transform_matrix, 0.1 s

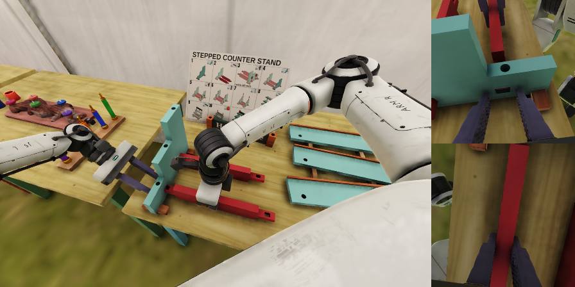R 320 -102 34, -1 0 -100, 79 -62 -1, 22. L 450 61 32, -42 -55 -72, -79 61 0, 42. Base. Head -23 48. Camera 142 -30 520, 61 -26 -74, -39 -92 0
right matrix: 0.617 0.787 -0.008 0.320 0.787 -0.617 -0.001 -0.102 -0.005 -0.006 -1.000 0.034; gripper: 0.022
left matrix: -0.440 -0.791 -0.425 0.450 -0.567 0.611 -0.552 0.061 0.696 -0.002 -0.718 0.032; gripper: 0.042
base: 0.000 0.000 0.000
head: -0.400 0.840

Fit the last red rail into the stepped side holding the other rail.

right matrix: 0.617 0.787 -0.010 0.333 0.787 -0.617 -0.003 -0.088 -0.008 -0.006 -1.000 0.034; gripper: 0.000
left matrix: -0.435 -0.789 -0.433 0.444 -0.560 0.614 -0.556 0.055 0.705 0.000 -0.709 0.032
